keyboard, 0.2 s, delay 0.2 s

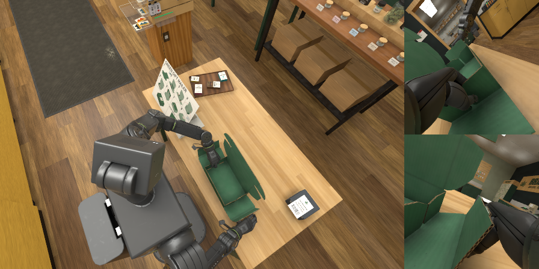R 249 1177 92, 25 86 45, 86 -41 30, 64, tips 12 1 104, 18 78 106, 3 77 105, -10 78 102, -23 78 91. L 79 1187 381, 8 98 -18, -48 20 85, 0, tips 11 -34 103, 21 -42 106, 5 -43 106, -9 -36 47, -18 -35 42. Base. Camera 1219, 1 90 44, 100 -1 0

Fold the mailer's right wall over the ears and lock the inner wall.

R> a8 r13 w15 k3 q2 l2 x1
